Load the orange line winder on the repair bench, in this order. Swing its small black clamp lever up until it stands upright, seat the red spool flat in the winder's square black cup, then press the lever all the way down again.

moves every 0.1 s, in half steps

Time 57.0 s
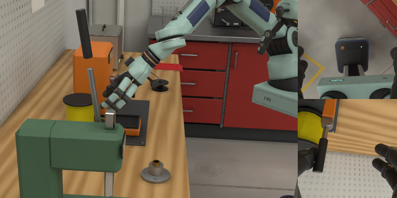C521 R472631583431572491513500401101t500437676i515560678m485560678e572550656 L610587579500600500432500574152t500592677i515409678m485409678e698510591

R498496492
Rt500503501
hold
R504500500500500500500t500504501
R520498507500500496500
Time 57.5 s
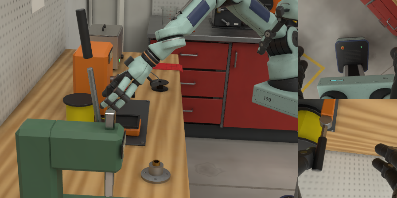C521 R472631583431572491513500401101t500436676i515560678m485560678e572551656 L610587579500600500432500574152t500592677i515409678m485409678e698510591

R539496517502500494500t500505501e507472524
R556496542502500490500
R559498570503500484500t500503500
R540504596503500482500t500499499
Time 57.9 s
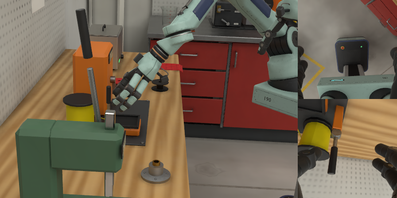C521 R482630591436577491514500401097t500441677i515560678m485560678e574542664 L610587579500600500432500574152t500592677i515409678m485409678e698510591

R518510609503500482500t500497499
R504514614503502482500 L500500500
R500514616503502482500
R500512616503500484500
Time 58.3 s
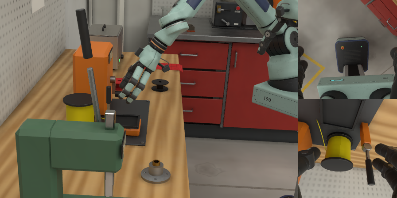C521 R485633614446584493513500401100t500438676i515560678m485560678e574535681 L610587579500600500432500574152t500592677i515409678m485409678e698510591

R500512614503500484500
R498512612503500484500
R498514612503500484500
R500514612503500484500
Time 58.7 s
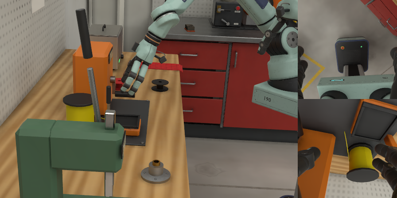C521 R485635638455589494514500401100t500438676i515560678m485560678e574532696 L610587579500600500432500574152t500592677i515409678m485409678e698510591

R500512612503502484500
R498512610503502484500
R498512610503500484500
R498514612503500482500
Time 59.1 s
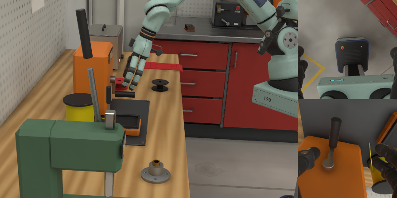C521 R485638662465594496513500401100t500438676i515560678m485560678e575531708 L610587579500600500432500574152t500592677i515409678m485409678e698510591

R498512612501500484500
R496514612501500484500
R496514610503500484500
R492516610503500484500
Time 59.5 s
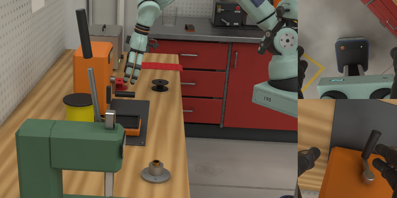C521 R485641686476597496513500401100t500438676i515560678m485560678e574533718 L610587579500600500432500574152t500592677i515409678m485409678e698510591

R488520610503500484500
R482522609503500484500e475536537
R476522607503500484500e469544535
R470524605503500484500e463554529
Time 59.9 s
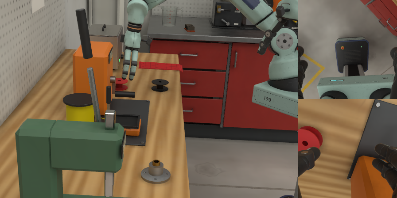C521 R481646709488599498514499401100t500438676i515560678m485560678e570540726 L610587579500600500432500574152t500592677i515409678m485409678e698510591

R468526603503500486500e459560524
R467526593504500488500e459564518
R469524581504502488500
R476518559502502492500
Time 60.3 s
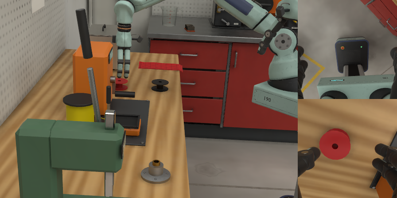C521 R475651729498600499513500401100t500438676i515560678m485560678e561553730 L610587579500600500432500574152t500592677i515409678m485409678e698510591

R483510537500500496500
R493504520502500498500
hold
hold
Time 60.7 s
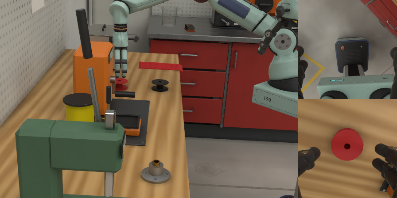C521 R473652734500600500513500401100t500438676i515560678m485560678e558558731 L610587579500600500432500574152t500592677i515409678m485409678e698510591

hold
R500520500
R500540500t500502500i500498500m500498500
R500554500t500506500i500495500m500495500 L498500500
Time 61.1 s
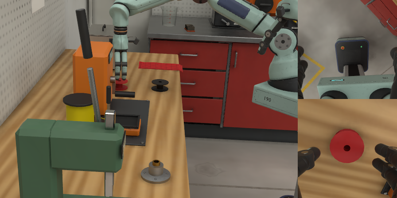C521 R473657734500600500513500401099t500438676i515560678m485560678e558560731 L610587579500600500432500574152t500592677i515409678m485409678e698510591

R498554500t500509500i500492500m500491500
R500544500t500511500i500490500m500489500
R500532500i500489500m500488500
R500516500t500506500i500488500m500489500
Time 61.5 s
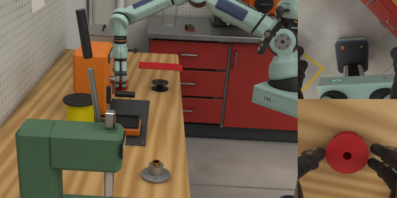C521 R473666734500600500513500401077t500449676i515550678m485549678e556564732 L610587579500600500432500574152t500592677i515409678m485409678e698511591

Rt500507500i500488500m500489500
Rt500502500i500499500m500499500
Rt500509499i500498499m500496499
R502496500t500515498i500494498m500492498
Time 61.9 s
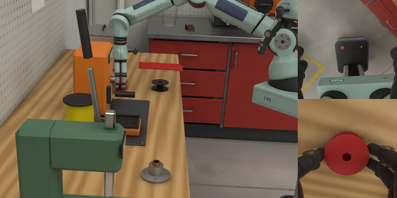C521 R473667734500600500513500401073t500450676i515545678m485546678e556564732 L610587579500600500432500574152t500592677i515409678m485409678e698511591

R506480498t500516498i500491499m500489499
R510456496t500516498i500488499m500487499
R519428487m500486499
R527410473m500486498
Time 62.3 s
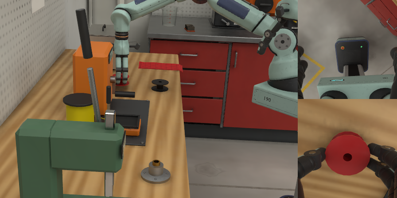C521 R475659733500600500513500401070t500452676i515545678m485546678e559558732 L610587579500600500432500574152t500592677i515409678m485409678e698511591

R532412449
R531426429
R525450409
R522470397
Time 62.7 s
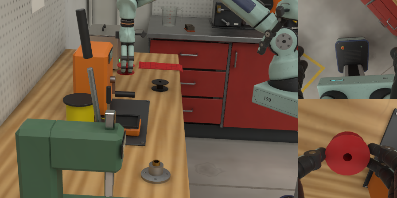C521 R481643719499600500513500401070t500452676i515545678m485546678e566545727 L610587579500600500432500574152t500592677i515409678m485409678e698511591

R520486391
R520492389
R518496389
R518496389
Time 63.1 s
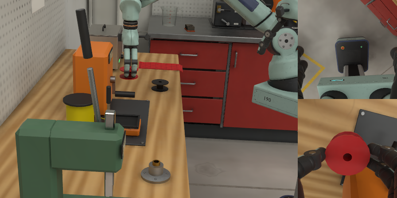C521 R485641695500600500513500401070t500452676i515545678m485546678e566541718 L610587579500600500432500574152t500592677i515409678m485409678e698511591

R518496391
R518498389e491504462
R516500389
R510500388
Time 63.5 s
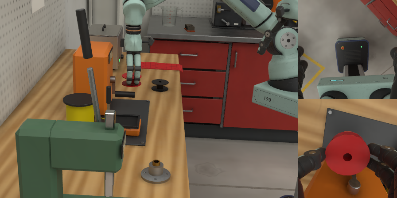C521 R489640672500600500513500401070t500452676i515545678m485546678e564542709 L610587579500600500432500574152t500592677i515409678m485409678e698510591

R504500388
R500504388498500500500
R496508390
R490510390
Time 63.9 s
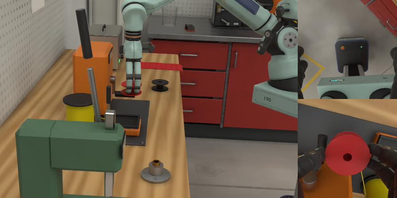C521 R489641648500600500513500401070t500452676i515545678m485546678e560547695 L610587579500600500432500574152t500592677i515409678m485409678e698510591

R486514389
R486522391
R488530403
R491534418
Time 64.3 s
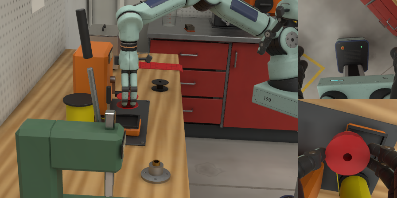C521 R486646626500600500513500401070t500452676i515545678m485546678e556560678 L610587579500600500432500574152t500592677i515409678m485409678e698510591

R494528442
R495520462
R497510482
hold
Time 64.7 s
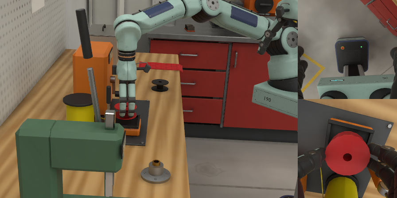C521 R485651616500600500513500401070t500452676i515545678m485546678e555568669 L610587579500600500432500574152t500592677i515409678m485409678e698510591

hold
hold
R500510502
R500522502
